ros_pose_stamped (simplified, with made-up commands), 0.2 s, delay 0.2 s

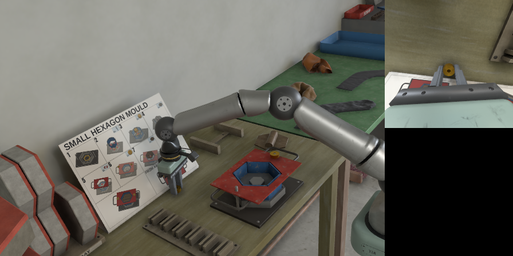R 328 -606 817, 0 0 -100, 97 23 0, 27. Base. Camera 1127 290 1660, -63 -62 -46, -65 75 -11
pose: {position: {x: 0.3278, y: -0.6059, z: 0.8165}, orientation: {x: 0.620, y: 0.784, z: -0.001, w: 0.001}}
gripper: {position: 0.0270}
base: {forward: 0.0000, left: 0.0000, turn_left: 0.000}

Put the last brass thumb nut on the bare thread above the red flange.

pose: {position: {x: 0.3267, y: -0.5951, z: 0.8428}, orientation: {x: 0.607, y: 0.795, z: -0.001, w: 0.000}}
gripper: {position: 0.0000}
base: {forward: -0.0001, left: 0.0000, turn_left: 0.000}
